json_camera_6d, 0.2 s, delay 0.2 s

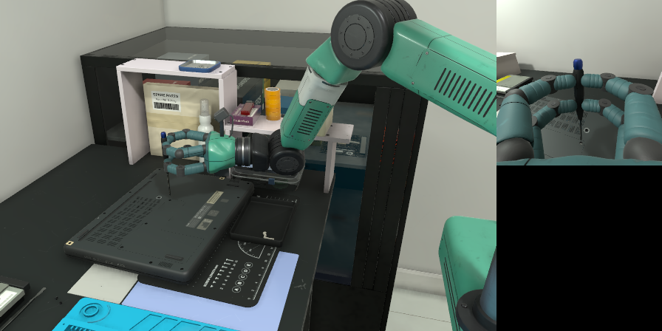R -174 -28 878, -100 0 1, 0 -43 90, 5, tips 18 -11 130, 18 10 131, -18 10 130, -18 -11 129. Camera 1280, 0 -90 -44
{"arm": {"position": [-0.174, -0.028, 0.878], "rotation": [-0.003, -0.900, -0.435, 0.004, -0.435, 0.900], "gripper": 0.005, "thumb": [0.018, -0.011, 0.130], "index": [0.018, 0.010, 0.131], "middle": [-0.018, 0.010, 0.130], "ring": [-0.018, -0.011, 0.129]}}

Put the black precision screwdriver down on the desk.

{"arm": {"position": [-0.174, -0.028, 0.878], "rotation": [-0.004, -0.900, -0.435, -0.040, -0.435, 0.900], "gripper": 0.000, "thumb": [0.018, -0.001, 0.124], "index": [0.018, -0.009, 0.116], "middle": [-0.018, -0.010, 0.115], "ring": [-0.018, 0.009, 0.116]}}
